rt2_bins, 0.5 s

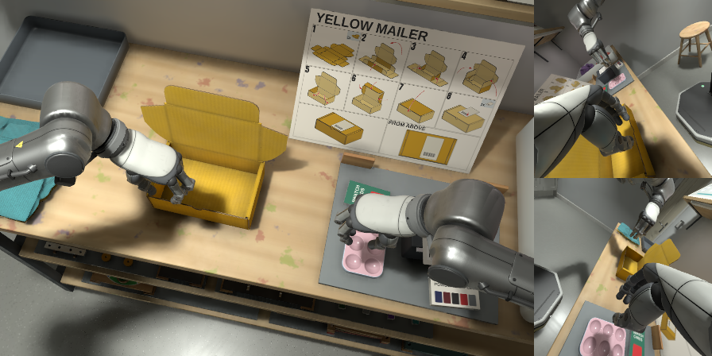R 453 -175 163, 0 0 -100, 20 98 0, 25, tips 15 30 134, 26 71 136, 7 72 136, -11 43 71. L 462 194 171, 0 1 -100, -6 100 1, 29, tips 15 -28 134, 26 -73 136, 7 -73 135, -10 -44 71. Base. Camera 148 -53 969, 43 8 -90, 21 -98 2

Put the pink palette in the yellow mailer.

0 128 128 128 128 128 128 192 128 128 128 128 128 128 128 128 128 128 128 128 128 128 128 128 128 128 184 128 128 128 128 128 128 128 128 128 128 128 128 113 86 127
